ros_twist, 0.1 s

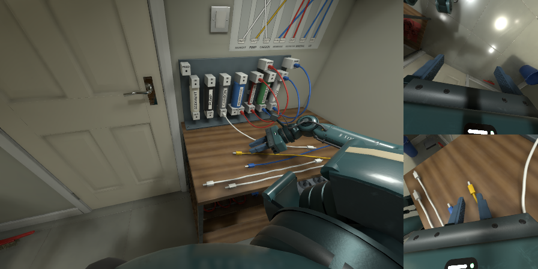R 330 -468 56, 55 51 -66, 68 -74 0, 27. L 301 379 210, 0 -1 -100, 1 100 -1, 110. Base. Head -34 38. Camera 101 -48 460, 65 -44 -61, -56 -83 0

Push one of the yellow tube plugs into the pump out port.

right_twist: {linear: {x: 0.074, y: 0.059, z: -0.056}, angular: {x: 0.00, y: 0.00, z: 0.00}}
right_gripper: {position: 0.027}
left_twist: {linear: {x: 0.000, y: 0.000, z: 0.000}, angular: {x: 0.00, y: 0.00, z: 0.00}}
left_gripper: {position: 0.110}
cmd_vel: {linear: {x: 0.000, y: 0.000}, angular: {z: 0.00}}
head: {pan: 0.00, tilt: 0.00}
